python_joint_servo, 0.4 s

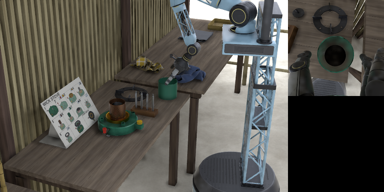R joints 25 69 -2 136 -13 -58 83, 509 -173 148, 56 -8 -82, -13 -99 0, 152, tips 0 -91 176, 30 123 159, 0 88 178, -30 124 157. Torso joints 812. Base. Camera 246 2767 1420, 14 -89 -43, -99 -15 0
arm.servo_j([0.443, 1.197, -0.027, 2.369, -0.233, -1.019, 1.442])
arm.gripper.move(0.152)
arm.move_thumb(0.000, -0.091, 0.176)
arm.move_index(0.030, 0.123, 0.159)
arm.move_middle(0.000, 0.088, 0.178)
arm.move_ring(-0.030, 0.124, 0.157)
torso.move(0.812)
base.move(0.000, 0.000, 0.000)

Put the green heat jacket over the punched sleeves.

arm.servo_j([0.443, 1.263, -0.019, 2.298, -0.223, -1.013, 1.437])
arm.move_index(0.030, 0.125, 0.157)
